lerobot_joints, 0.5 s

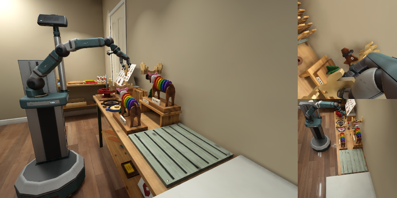R joints -72 36 48 55 -31, 285 669 1189, 34 5 -94, -10 100 1, 5, tips 15 37 124, 24 56 126, 6 56 125. Torso joints 574. Base. Camera 1453 331 1254, -87 41 -26, 42 91 3
{"j1.pos": -71.7, "j2.pos": 35.9, "j3.pos": 47.5, "j4.pos": 54.6, "j5.pos": -30.6, "grip.pos": 5, "thumb_x.pos": 15.1, "thumb_y.pos": 36.6, "thumb_z.pos": 124.3, "index_x.pos": 24.1, "index_y.pos": 56.1, "index_z.pos": 125.6, "middle_x.pos": 6.1, "middle_y.pos": 56.5, "middle_z.pos": 125.2, "t1.pos": 573.9, "forward.pos": 0.0, "left.pos": 0.0, "turn_left.pos": 0.0}

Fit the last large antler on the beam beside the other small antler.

{"j1.pos": -70.3, "j2.pos": 39.1, "j3.pos": 52.2, "j4.pos": 42.9, "j5.pos": -28.6, "grip.pos": 0, "thumb_x.pos": 16.0, "thumb_y.pos": 46.2, "thumb_z.pos": 121.3, "index_x.pos": 22.9, "index_y.pos": 50.7, "index_z.pos": 123.8, "middle_x.pos": 5.7, "middle_y.pos": 52.1, "middle_z.pos": 123.3, "t1.pos": 573.9, "forward.pos": 0.0, "left.pos": 0.0, "turn_left.pos": 0.0}
